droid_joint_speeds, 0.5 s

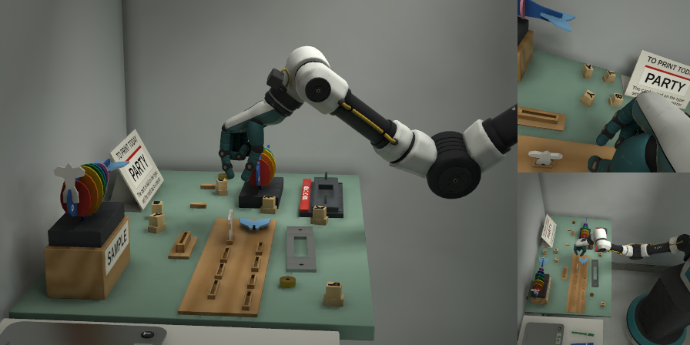R joints 45 27 88 12 -89 40, 618 -441 918, 17 17 -97, 75 -66 2, 5, tips 15 33 125, 16 61 126, 6 44 74, -10 40 66, -21 39 59. Torso joints 258. Base. Camera 1030 1003 1326, -29 -92 -26, -95 30 0

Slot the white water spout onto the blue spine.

[0.08, -0.08, -0.18, 0.28, 0.13, -0.50, 0.95, 0.000, 0.000, 0.000, 0.000, 0.000, 0.000, 0.000, 0.000, 0.000, 0.000, 0.000, 0.000, 0.000, 0.000, 0.000, 0.000, 0.000, 0.000, 0.000]
